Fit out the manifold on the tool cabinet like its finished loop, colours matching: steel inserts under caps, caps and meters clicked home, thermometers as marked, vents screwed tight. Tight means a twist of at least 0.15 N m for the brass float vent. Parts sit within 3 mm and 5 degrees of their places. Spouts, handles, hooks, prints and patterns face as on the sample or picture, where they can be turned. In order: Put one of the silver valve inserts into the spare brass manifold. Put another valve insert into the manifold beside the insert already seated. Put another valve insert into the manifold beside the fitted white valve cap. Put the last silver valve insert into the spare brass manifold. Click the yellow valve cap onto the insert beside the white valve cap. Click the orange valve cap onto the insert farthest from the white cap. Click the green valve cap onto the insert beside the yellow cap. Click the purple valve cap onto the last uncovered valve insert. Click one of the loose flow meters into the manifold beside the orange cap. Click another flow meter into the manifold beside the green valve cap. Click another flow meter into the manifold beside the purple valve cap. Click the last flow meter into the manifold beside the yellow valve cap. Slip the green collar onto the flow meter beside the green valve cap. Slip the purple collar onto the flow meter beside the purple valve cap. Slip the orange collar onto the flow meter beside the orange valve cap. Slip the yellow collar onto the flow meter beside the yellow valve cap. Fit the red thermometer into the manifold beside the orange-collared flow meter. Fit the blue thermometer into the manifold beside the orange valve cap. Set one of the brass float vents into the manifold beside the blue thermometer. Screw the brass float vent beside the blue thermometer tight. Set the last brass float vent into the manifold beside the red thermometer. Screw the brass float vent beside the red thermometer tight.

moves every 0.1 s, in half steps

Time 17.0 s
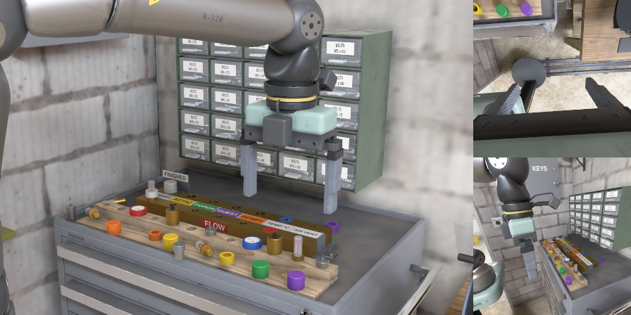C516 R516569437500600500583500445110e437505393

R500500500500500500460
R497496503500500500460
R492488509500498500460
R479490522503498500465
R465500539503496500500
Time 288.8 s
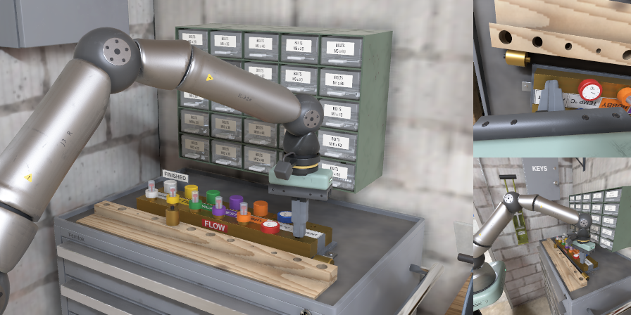C516 R529614511500600500408500538000e450526477

hold
hold
hold
R500500500500500500537
hold
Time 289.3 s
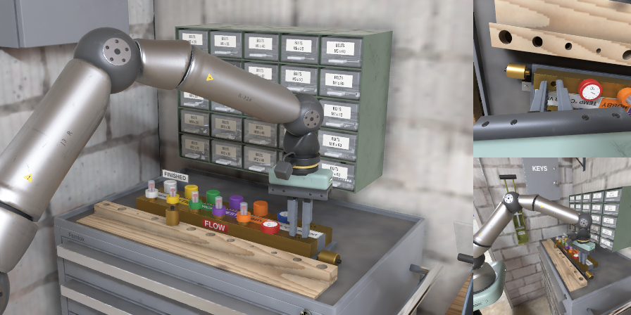C516 R529614511500600500408500538029e450526477

hold
hold
hold
R500500500499472502500
R500500500499428502500
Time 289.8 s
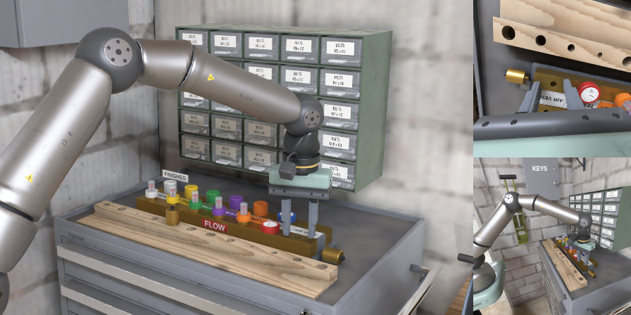C516 R529614511500600500403500523037e451526476

R501500498500402500500
R500500500500394500500
R500500500500392500500
R500500500500392500500
R501498498500394500500
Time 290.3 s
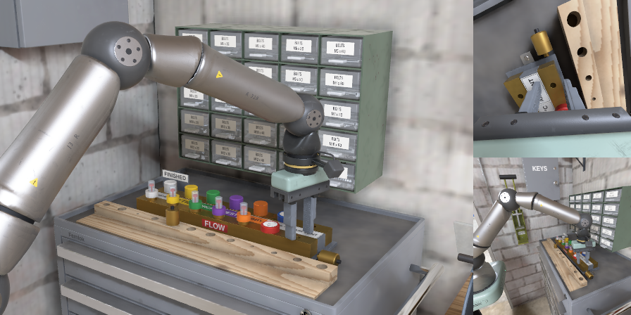C516 R529614511500600500422500437037e455524470

R500500500500394500500
R500500500500394500500
R500500500498392499500
R500500500498392499500
R500500500499394502500
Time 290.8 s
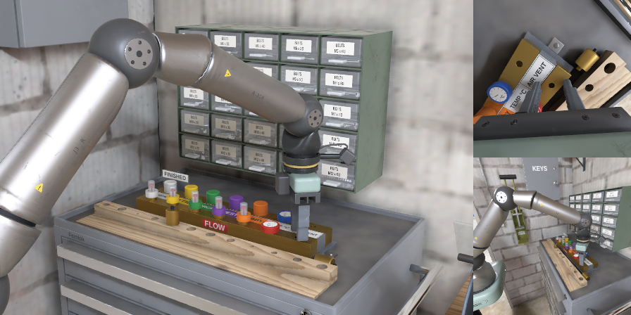C516 R529614511501600500522500402037e459522464

R500500500499394502500
R500500500500392500500
R500500500500392500500
R500500500500394500500
R500502500500394500500
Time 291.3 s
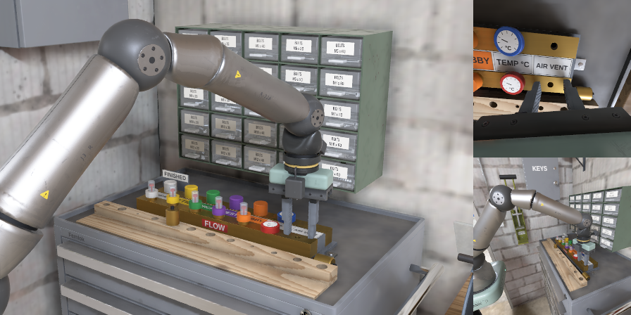C516 R529614511500600500595500468037e464522458

R498500499500394500500
R500500500500422500500
R500500500500464500500
hold
R500500500500500500495
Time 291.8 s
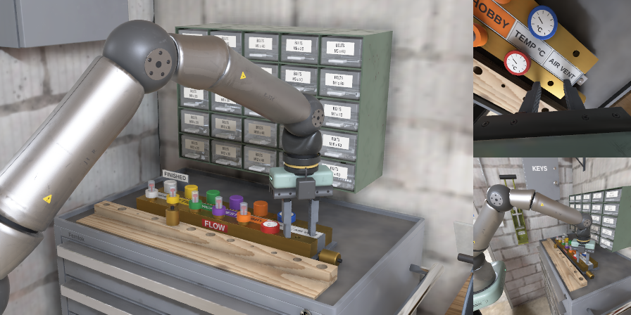C516 R529614511500600500599500514037e466522455

hold
R500500500500502500495
R500500500500502500495
R500500500500500500495
R500500500500500500495
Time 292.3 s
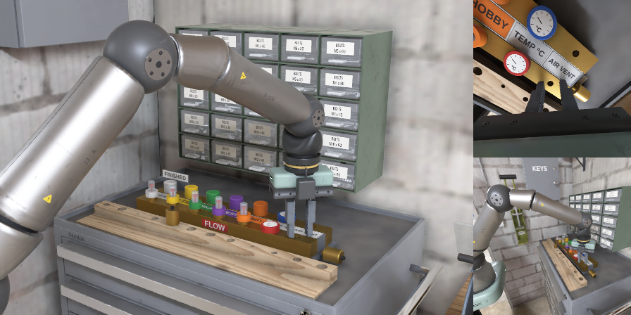C516 R529614511500600500599500513022e466522455

R500500500500500500495
R500500500500500500495
R500500500500500500495
R500500500500500500495
R500500500500500500495
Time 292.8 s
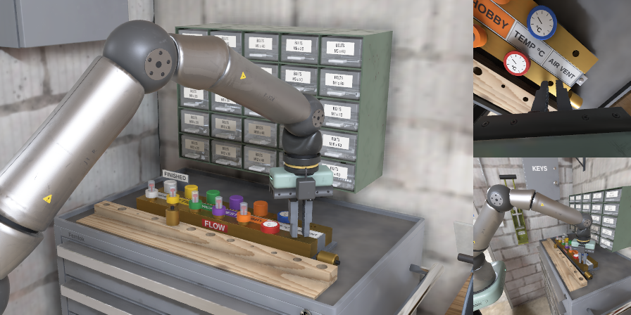C516 R529614511500600500599500513008e466522455

hold
R500500500500500500497
hold
hold
R500500500500528500500
